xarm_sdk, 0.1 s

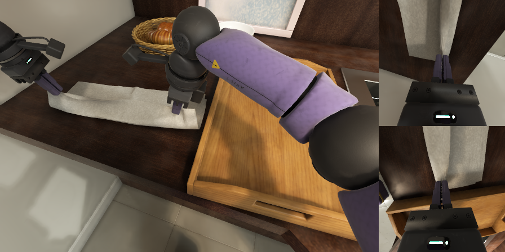R 405 156 73, 15 26 -95, 97 13 19, 2. L 368 455 71, 22 -15 -96, -97 -13 -20, 2. Camera 132 31 349, 62 22 -75, 34 -94 0
right.set_servo_cartesian([404.9, 155.6, 72.6, 168.6, -13.6, 100.2])
right.set_gripper_position(19)
left.set_servo_cartesian([367.7, 455.0, 70.6, -168.2, -9.9, -84.2])
left.set_gripper_position(23)

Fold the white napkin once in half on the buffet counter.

right.set_servo_cartesian([382.5, 152.5, 50.0, 172.9, -13.9, 99.2])
right.set_gripper_position(15)
left.set_servo_cartesian([345.5, 451.1, 48.8, -172.5, -9.9, -83.5])
left.set_gripper_position(0)
